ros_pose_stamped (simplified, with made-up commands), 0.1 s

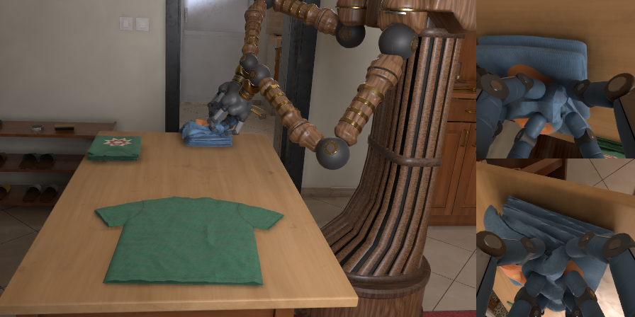R 658 -137 72, 46 33 -82, -73 67 -14, 42, tips 0 -31 179, 30 0 179, 0 31 179, -30 0 179. L 658 -26 72, 46 -35 -82, -48 67 -56, 41, tips 0 30 179, 31 0 179, 0 -30 179, -30 0 179. Base. Camera 824 1810 584, -13 -94 -33, -99 11 5
right_pose: {position: {x: 0.6581, y: -0.1366, z: 0.0716}, orientation: {x: -0.401, y: 0.865, z: 0.057, w: 0.295}}
right_gripper: {position: 0.0419}
right_thumb: {thumb_x: 0.0000, thumb_y: -0.0308, thumb_z: 0.1789}
right_index: {index_x: 0.0302, index_y: 0.0000, index_z: 0.1791}
right_middle: {middle_x: 0.0001, middle_y: 0.0307, middle_z: 0.1792}
right_ring: {ring_x: -0.0305, ring_y: 0.0002, ring_z: 0.1791}
left_pose: {position: {x: 0.6579, y: -0.0257, z: 0.0716}, orientation: {x: -0.315, y: 0.900, z: -0.253, w: 0.165}}
left_gripper: {position: 0.0410}
left_thumb: {thumb_x: 0.0000, thumb_y: 0.0302, thumb_z: 0.1792}
left_index: {index_x: 0.0306, index_y: 0.0002, index_z: 0.1793}
left_middle: {middle_x: 0.0001, middle_y: -0.0304, middle_z: 0.1792}
left_ring: {ring_x: -0.0301, ring_y: 0.0002, ring_z: 0.1790}
base: {forward: 0.0000, left: 0.0000, turn_left: 0.000}

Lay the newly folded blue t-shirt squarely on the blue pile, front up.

right_pose: {position: {x: 0.6537, y: -0.1402, z: 0.0713}, orientation: {x: -0.398, y: 0.882, z: 0.067, w: 0.244}}
right_thumb: {thumb_x: 0.0000, thumb_y: -0.0316, thumb_z: 0.1793}
right_index: {index_x: 0.0299, index_y: 0.0000, index_z: 0.1791}
right_middle: {middle_x: 0.0001, middle_y: 0.0306, middle_z: 0.1792}
right_ring: {ring_x: -0.0303, ring_y: 0.0002, ring_z: 0.1791}
left_pose: {position: {x: 0.6538, y: -0.0219, z: 0.0709}, orientation: {x: -0.328, y: 0.909, z: -0.224, w: 0.127}}
left_gripper: {position: 0.0409}
left_index: {index_x: 0.0305, index_y: 0.0003, index_z: 0.1793}
left_middle: {middle_x: 0.0001, middle_y: -0.0297, middle_z: 0.1790}
left_ring: {ring_x: -0.0300, ring_y: 0.0002, ring_z: 0.1790}
base: {forward: 0.0001, left: 0.0001, turn_left: 0.000}
